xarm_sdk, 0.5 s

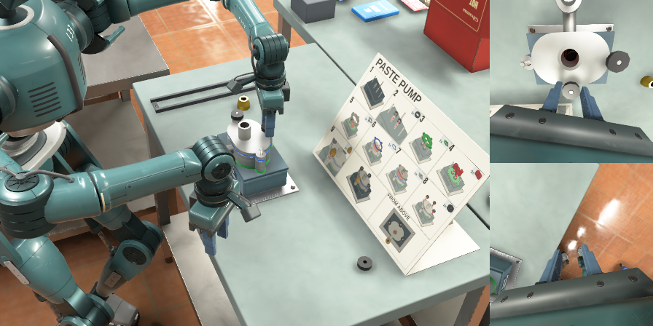R 537 -141 143, 0 0 -100, -7 -100 0, 37. L 498 233 131, 0 -1 -100, -51 86 0, 36. Base. Camera 879 -829 1044, -28 68 -68, 92 38 0
right.set_servo_cartesian([536.6, -141.3, 143.1, 179.9, -0.2, -4.0])
right.set_gripper_position(288)
left.set_servo_cartesian([498.0, 233.1, 131.2, -179.8, -0.2, -149.4])
left.set_gripper_position(276)
base.move(0.0, 0.0, 0.0)

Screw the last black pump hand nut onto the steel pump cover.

right.set_servo_cartesian([536.7, -141.2, 143.1, 179.8, -0.2, -4.0])
left.set_servo_cartesian([500.3, 236.2, 144.8, -179.7, -0.2, -149.3])
left.set_gripper_position(353)
